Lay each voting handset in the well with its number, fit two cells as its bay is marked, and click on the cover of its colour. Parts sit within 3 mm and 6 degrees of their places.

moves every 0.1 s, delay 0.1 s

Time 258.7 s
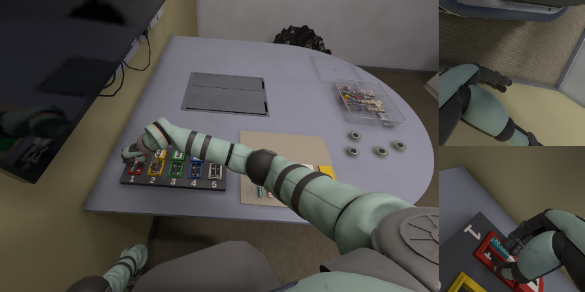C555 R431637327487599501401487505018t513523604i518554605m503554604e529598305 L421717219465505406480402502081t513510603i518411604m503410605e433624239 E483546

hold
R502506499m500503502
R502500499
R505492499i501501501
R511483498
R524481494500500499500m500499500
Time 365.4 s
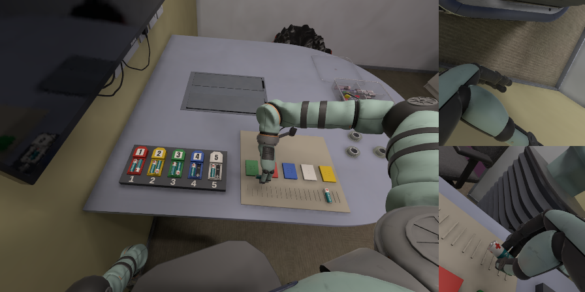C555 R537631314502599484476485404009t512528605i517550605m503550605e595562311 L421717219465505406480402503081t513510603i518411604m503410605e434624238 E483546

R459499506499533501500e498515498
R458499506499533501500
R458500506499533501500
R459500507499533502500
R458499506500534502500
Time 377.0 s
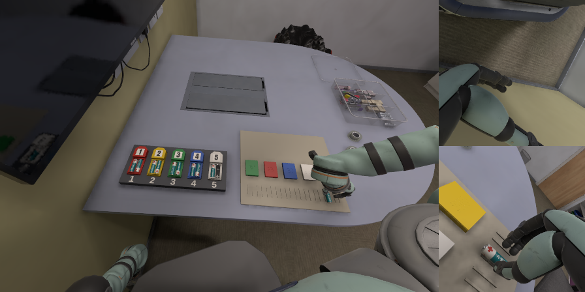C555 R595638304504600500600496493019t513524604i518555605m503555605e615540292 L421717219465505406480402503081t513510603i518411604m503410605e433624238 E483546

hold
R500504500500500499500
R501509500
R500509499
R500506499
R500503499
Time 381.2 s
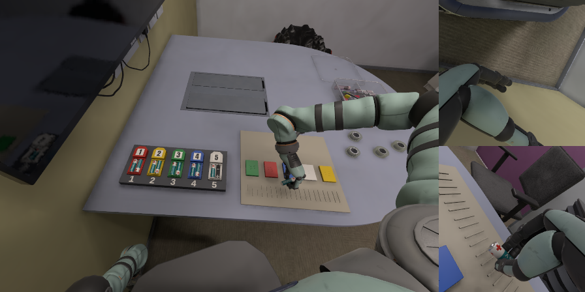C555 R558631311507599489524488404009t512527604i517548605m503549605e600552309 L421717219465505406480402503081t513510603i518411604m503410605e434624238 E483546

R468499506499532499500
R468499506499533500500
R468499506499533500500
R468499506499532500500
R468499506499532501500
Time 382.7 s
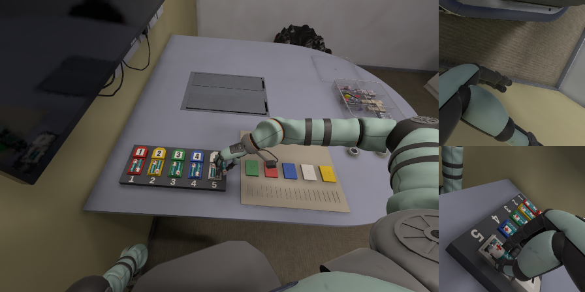C555 R505632322480597489402480499009t512527604i517548605m503549605e601568306 L421717219465505406480402503081t513510603i518411604m503410605e434624238 E483546

R492506500501507501500
R498502499501503501500
hold
hold
hold
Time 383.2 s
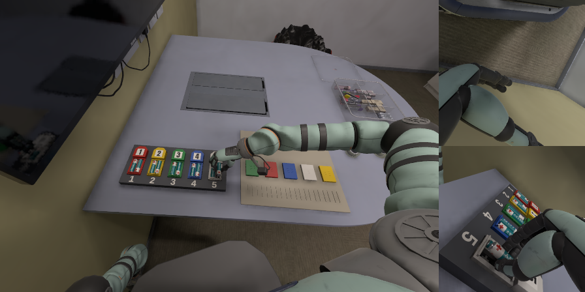C555 R502635322478597492403479509009t512527604i517548605m503549605e599570307 L421717219465505406480402503081t513510603i518411604m503410605e434624238 E483546

hold
R498499497502500500500
R497499496503500500500
R498500497
R499502499
R500502500
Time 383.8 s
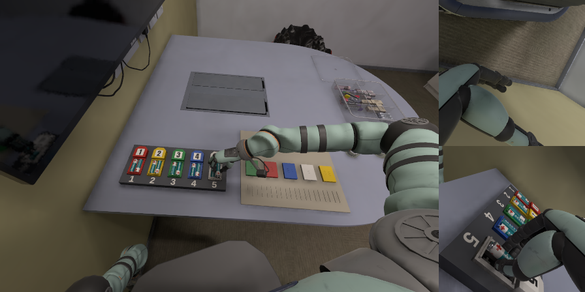C555 R502635322478597495403478508009t512527604i517548605m503549605e599570307 L421717219465505406480402503081t513510603i518411604m503410605e434624238 E483546

R500501500501500500500i500491497
R500501499506499500500
R500501497509499499500
R499500498507500499500
hold
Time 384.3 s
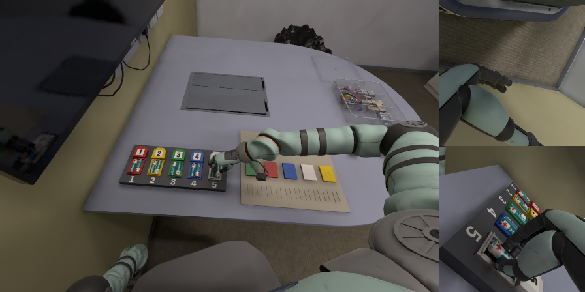C555 R502637322479598503402478505009t512527604i517549606m503549605e599571306 L421717219465505406480402503081t513510603i518411604m503410605e434624238 E483546

R500499499
hold
Rt501511497i500493498m500497499
Rt500504499i500497499m500499499
R499500499t500499500i500501500m500501500
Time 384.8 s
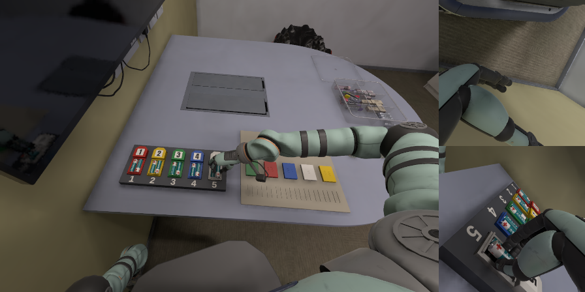C555 R502637322479598504402479505009t512527604i518549606m503550606e600572306 L421717219465505406480402503081t513510603i518411604m503410605e434624238 E483546

Rt500498500m500501500
R500500499t500498500i500502500m500502500
Rt500497500i500503500m500502500
Rt500495500i500505500m500503500
Rt500494500
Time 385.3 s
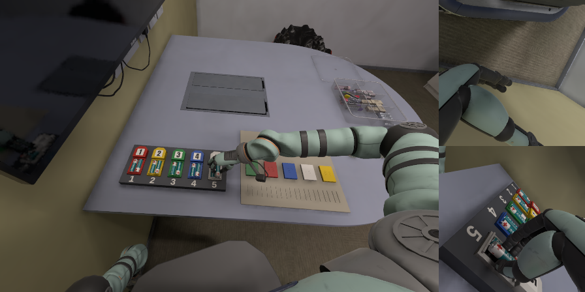C555 R502637322479598504402479505013t512526604i518551606m503553606e600572306 L421717219465505406480402503081t513510603i518411604m503410605e434624238 E483546

Ri499505500
Rt500494501
Rt500500501m500501500
Rt500503501i500503501
Rt500503500
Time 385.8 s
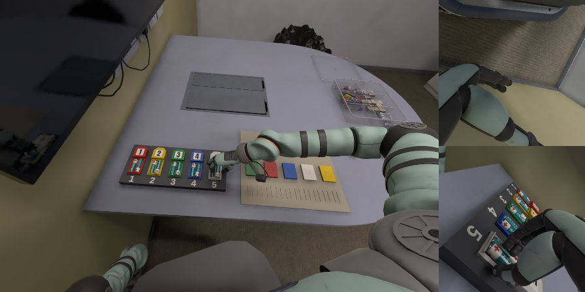C555 R502637322479598504403478505021t512520605i517555605m503554605e600572306 L421717219465505406480402503081t513510603i518411604m503410605e434624238 E483546

hold
Rt500502499m500501500
Ri500498500
R500498499e500503499
R501495500500495498500i500497500e498497502
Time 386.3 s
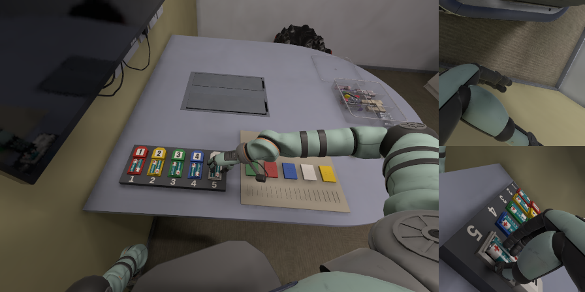C555 R502637322479598504402478505019t512524604i517556606m503555605e600572306 L421717219465505406480402503081t513510603i518411604m503410605e434624238 E483546

R503491501499490497500i500499499m500501500
R506490502499487495500i501501499
R507491501500485495500
R506496501500484495500t501499500i501501500
R504501501499485495500
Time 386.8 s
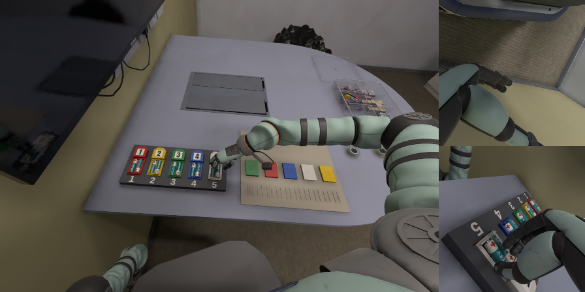C555 R505634323485599499402486484019t512524604i518555605m503556605e598568308 L421717219465505406480402503081t513510603i518411604m503410605e434624238 E483546

R501505500499490497500
R500508499
R500511499
R501513499m501500500
R501511499
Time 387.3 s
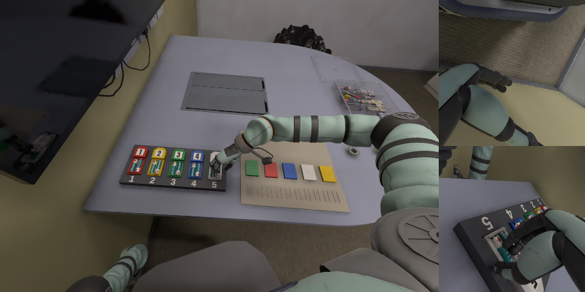C555 R505637324488599497405488473019t513523604i518554605m503556605e595569311 L421717219465505406480402502081t513510603i518411604m503410605e434624238 E483546

R502511499
hold
Ri500502502
R502509499t500496500i500507502m500504500
R502503500t500490501i500515502m499511500
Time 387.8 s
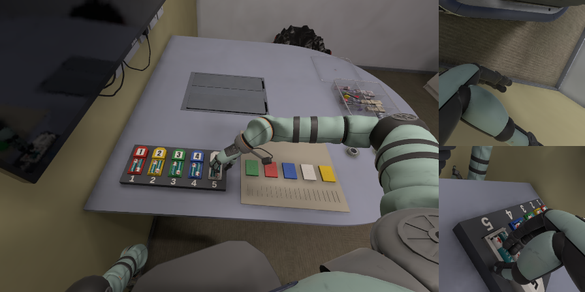C555 R505637324488599496405487473019t513523604i518554604m504556605e595570311 L421717219465505406480402502081t513510603i518411604m503410605e434624239 E483546

R503496500t500485500i500523501m500515500
R507486500501502498500t500486500i500527500m500513500
R514479501502506498500t500491500i500511499
R526484503502510497500i500499500m500503500
R536493505501513496500i500494500
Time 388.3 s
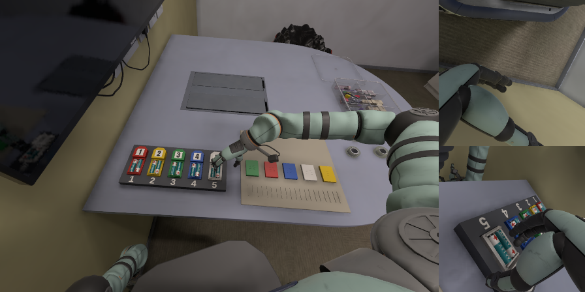C555 R510631324490600498403490479056t513507604i518578605m504572605e599565308 L421717218465505406480402503081t513510603i518411604m503410605e434624238 E483546

R541498507500514496500e523479481
R540501508500514496500
R533507506500512497500
R525512504501509498500
R514514502501505498500
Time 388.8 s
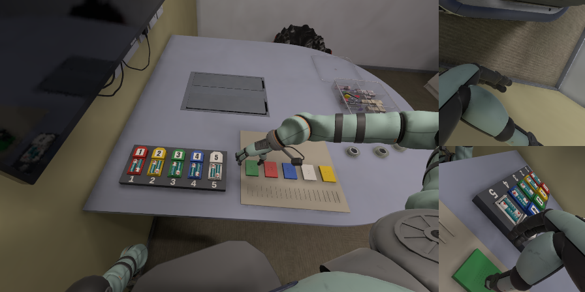C555 R530633328496600500400496503054t513506605i518573605m504573605e610556299 L421717219465505406480402503081t513510603i518411604m503410605e433624238 E483546

R504512500500502499500
R500507499
hold
hold
hold
hold
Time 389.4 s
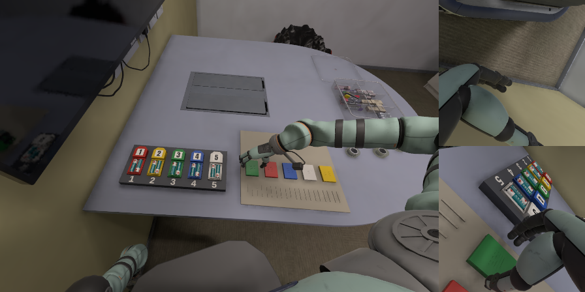C555 R533638329497600500400497506054t513506605i518573605m504573605e611557298 L421717219465505406480402503081t513510603i518411604m503410605e434624238 E483546

R500504499
R501509500
R501509500
R500506499
hold
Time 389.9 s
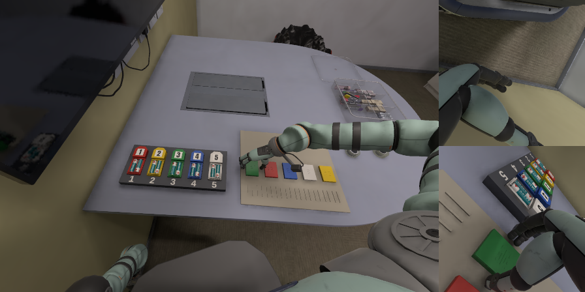C555 R533642329497600500400497506054t513506605i518573605m504573605e611559298 L421717219465505406480402503081t513510603i518411604m503410605e433624238 E483546

hold
R500499499500501500500
hold
Rt500505500i500493500m500494500
Rt500511500i500488500m500489500
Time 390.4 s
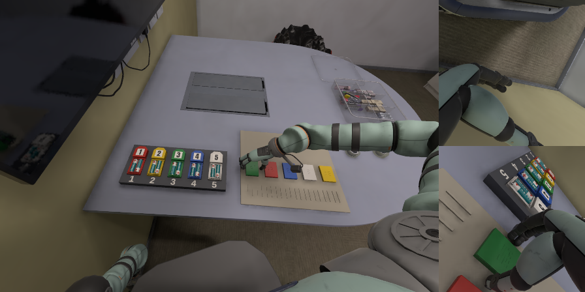C555 R534642329498600500400498507054t513506605i518573605m504572605e611560298 L421717219465505406480402503081t513510603i518411604m503410605e434624238 E483546

R499500499t500512500i500489500m500489500
Rt501510499i500495499m500498499
Rt502525495i500489498m500496498
Rt504539488i500480495m500491497
Rt504540487i499477494m500489497
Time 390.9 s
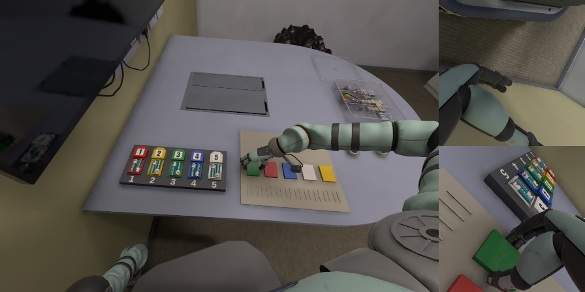C555 R534642329498600500400498507041t513511604i518564605m504565605e610560298 L421717219465505406480402503081t513510603i518411604m503410605e433624238 E483546

Rt504541485i499474492m500486496
Rm500485496
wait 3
R499499499t504539486m501486496
R499498499t503538487i499476493m501487496
R499494499t503536488
R499489499t503535489i499477494m500487497
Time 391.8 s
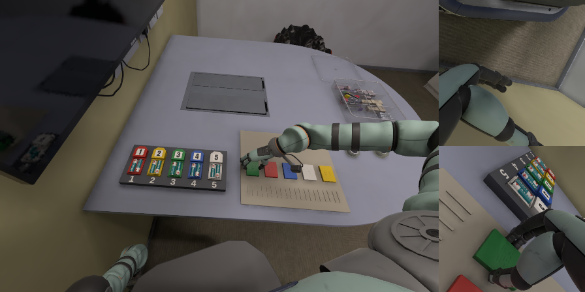C555 R534642329498600500400498507040t512512604i518564605m504565605e611560298 L421717219465505406480402503081t513510603i518411604m503410605e433624238 E483546

R497482498m500488497
R494476498i499478494
R486477498t503534490
R475486498500499501500t503533490
R465493497
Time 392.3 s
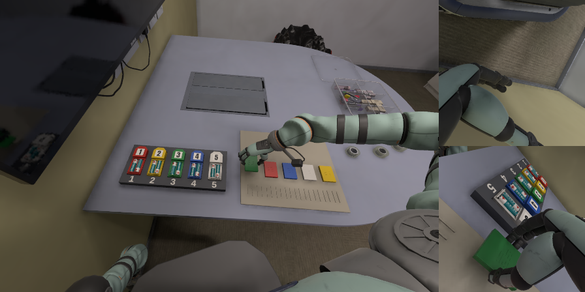C555 R529632329497600500400497507040t512512604i517564605m504565605e611555298 L421717219465505406480402503081t513510603i518411604m503410605e433624238 E483546

R460497496500500501500
R458498496500500502500t503534489e476514521
R457498496t503535489i500476493m500487496
R457498495501500502500
R458498495t503536488
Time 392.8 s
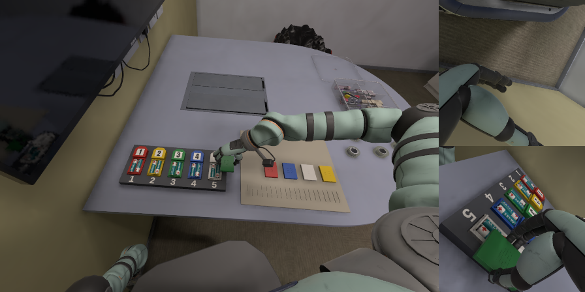C555 R507632327495600500400495506040t512512604i518564605m503565605e600562308 L421717219465505406480402503081t513510603i518411604m503410605e434624238 E483546

R458498495500499502500e470524513
R458499496e469530509
R458499496501500502500e468532505
R458498496t503535489e466532503
R459499496e465531500
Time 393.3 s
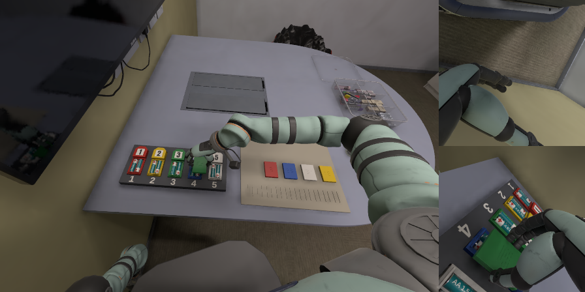C555 R484632325492600500400492505040t512512604i518564605m503565605e583576315 L421717219465505406480402503081t513510603i518411604m503410605e434624238 E483546

R460502496500500502500e464530497
R466504496e469527494
R477504497e477522493
R487501498501500501500e487514494
hold
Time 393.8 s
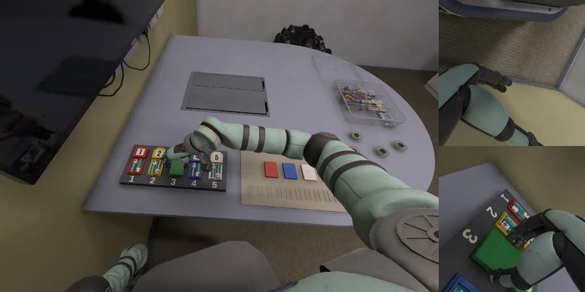C555 R466634324491600500401491505040t512512604i518564605m503565605e566590313 L421717219465505406480402503081t513510603i518411604m503410605e434624238 E483546

R500499499
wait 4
R501499499
hold
Rt504534489i498477493
hold
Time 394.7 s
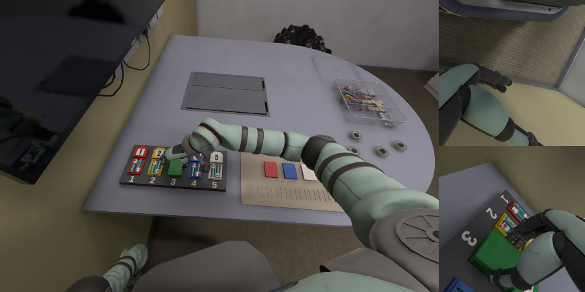C555 R466634324490600500401490505040t512512604i518564605m503565605e565592312 L421717219465505406480402503081t513510603i518411604m503410605e434624238 E483546

hold
R500501500500501500500t504536488i500476493
R499503500t503538487i501475492m501487496
R499502501500501501500
R500501501
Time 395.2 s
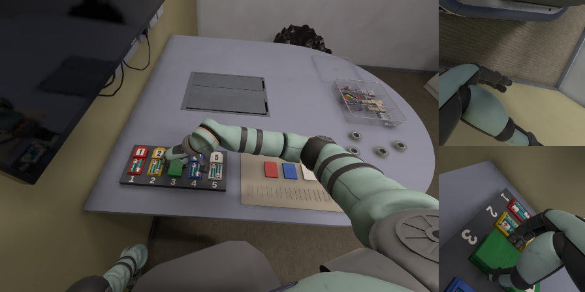C555 R466635324490599500401490506040t513512604i517564605m503565605e565593312 L421717219465505406480402503081t513510603i518411604m503410605e434624238 E483546

R499501500
R498502499500500499500
R498502499500500495500t503537488i498476493
R499502499500500492500
hold
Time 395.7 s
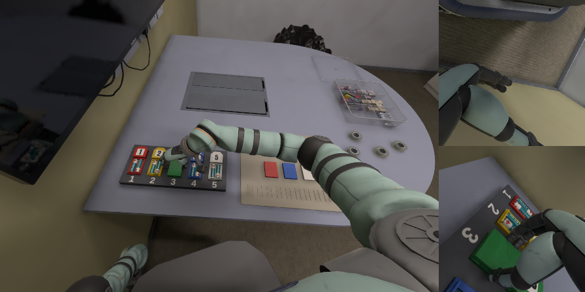C555 R465637325494600500400494507040t513512604i517564605m504565605e563593312 L421717219465505406480402503081t513510603i518411604m503410605e434624238 E483546

R500500499500500498500
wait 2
Rt502529492i501481495m500490497
Rt500510499i500493499m500497499
Rt500499500i500501500m500501500
Rt500499500i499501500m500501500
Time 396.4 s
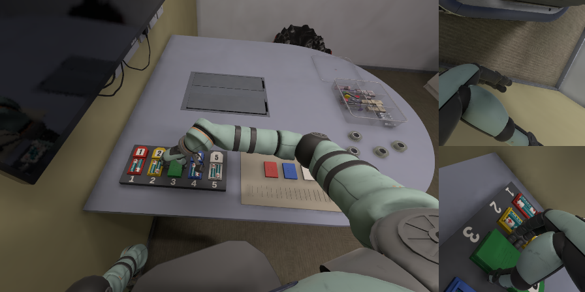C555 R465637325498600500400498507041t513511605i516565605m504565605e561591314 L421717219465505406480402503081t513510603i518411604m503410605e434624238 E483546

Rt500499500i499502500m500502500
Rt500499500i500502500m500502500
Rt500494499i500505500m500505500
Rt500493499i501508500m500507500
Rt500496500i501505500m500505500
Rt500500501i501502500m500502500
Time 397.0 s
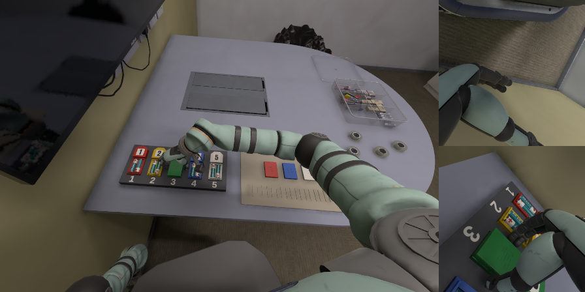C555 R465637325497600500400497507055t513504604i516573605m504572605e561591313 L421717219465505406480402503081t513510603i518411604m503410605e434624238 E483546

Ri501499500
Rt500502500
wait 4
R500498499
R501492499500500498500
R503487498500500496500
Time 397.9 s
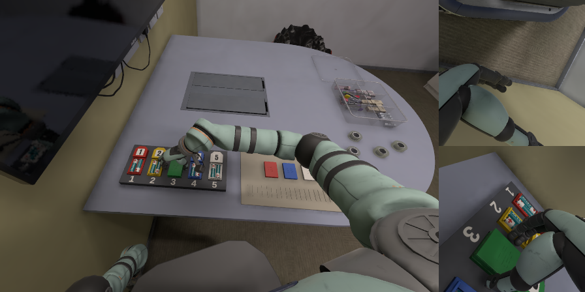C555 R465637325498600500400498507054t513506604i517572605m503573605e561591313 L421717219465505406480402503081t513510603i518411604m503410605e434624238 E483546

R508488498500499494500
R513492498500499492500
R516496498500499493500
R516499498499499494500
R512504499
